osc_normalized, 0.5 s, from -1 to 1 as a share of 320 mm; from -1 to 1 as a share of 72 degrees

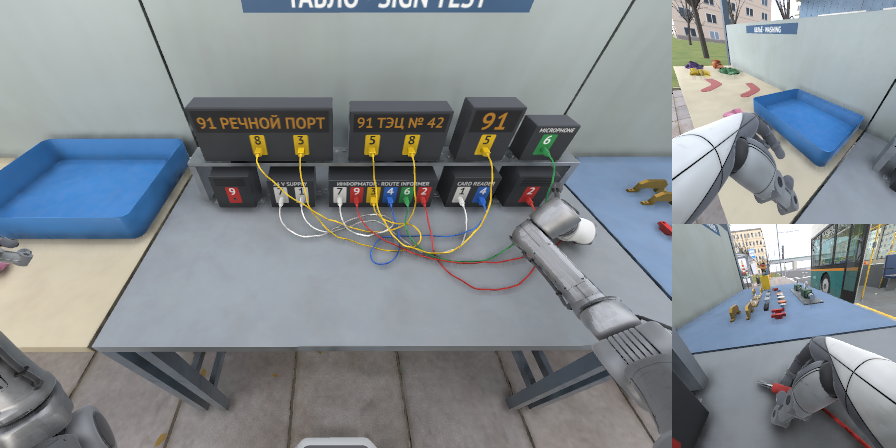R 699 -675 823, 60 -23 -77, -36 -93 0, 0, tips 18 39 121, 19 62 122, 7 47 74, -11 44 66. L 446 561 1046, 58 -28 -77, -43 -90 0, 15, tips 16 -28 122, 18 -73 124, 7 -47 80, -11 -44 71. Base. Head 0 46. Camera 135 0 1433, 69 0 -72, 0 -100 0

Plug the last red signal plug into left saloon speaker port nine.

[-0.046, 0.001, 0.075, 0.000, 0.000, 0.000, 1.00, 0.000, 0.000, 0.000, 0.000, 0.000, 0.000, 0.000, 0.002, -0.014, 0.000, 0.005, -0.015, 0.000, -0.001, 0.001, 0.000, 0.000, 0.000, 0.71, 0.000, 0.000, 0.000, 0.000, 0.000, 0.000, 0.000, 0.000, 0.000, 0.000, 0.000, 0.000, 0.000, 0.000, 0.000, 0.000, 0.000]
